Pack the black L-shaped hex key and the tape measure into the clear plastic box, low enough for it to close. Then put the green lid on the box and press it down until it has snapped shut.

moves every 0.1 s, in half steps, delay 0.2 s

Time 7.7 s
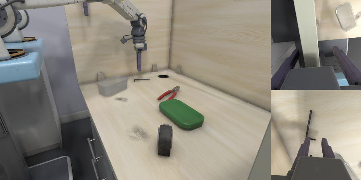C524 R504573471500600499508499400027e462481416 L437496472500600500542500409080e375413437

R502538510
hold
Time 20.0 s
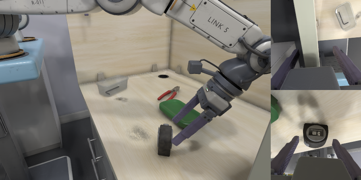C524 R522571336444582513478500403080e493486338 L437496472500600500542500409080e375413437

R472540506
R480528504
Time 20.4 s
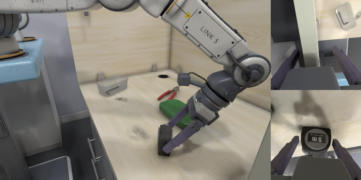C524 R517578337444582513478500403080e493485339 L437496472500600500542500409080e375413437

hold
hold
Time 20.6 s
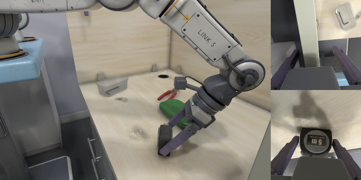C524 R517579337444582513478500403080e493485339 L437496472500600500542500409080e375413437

R500500500500500500460
R500500500500500500460
R500500500500500500460
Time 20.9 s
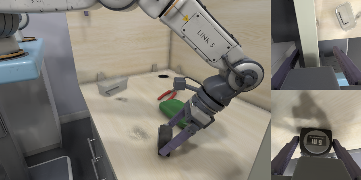C524 R517579337444582513478500403072e493485339 L437496472500600500542500409080e375413437

R500500500500500500490
R500498500500498500490
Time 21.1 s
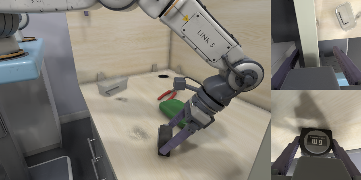C524 R517579337444582513478500403072e493485339 L437496472500600500542500409080e375413437

R500486500504492498490
R500468502510486494500
R498448508516476490500
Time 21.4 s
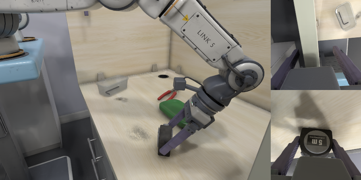C524 R517579337444582513479501402072e493484339 L437496472500600500542500409080e375413437

R494438516522468488500
R488444530526464488500
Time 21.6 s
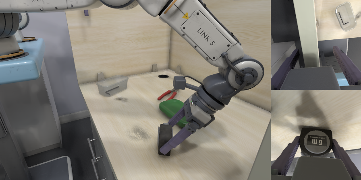C524 R517576337445583513482504402072e492480339 L437496472500600500542500409080e375413437

R480456546528460488500
R472470560528460486500
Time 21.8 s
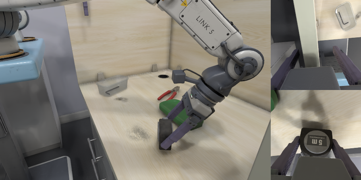C524 R516570339447584513494512401072e491474340 L437496472500600500542500409080e375413437

R468482570528460486500
R466488574528460486500
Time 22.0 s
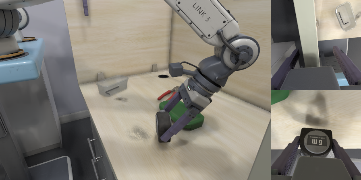C524 R514568344449585514506520402072e489468342 L437496472500600500542500409080e375413437

R464490576530460486500
R464490578530460486500
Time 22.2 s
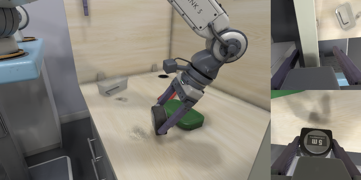C524 R512567348450585515515525404072e488464345 L437496472500600500542500409080e375413437

R464490578528460486500
R464490578528460484500
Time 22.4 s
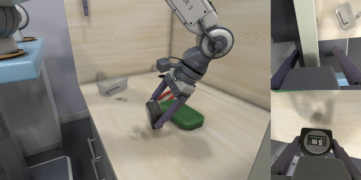C524 R509566354452586516527532409072e486460348 L437496472500600500542500409080e375413437

R464490578528460484500
R464490578530460486500
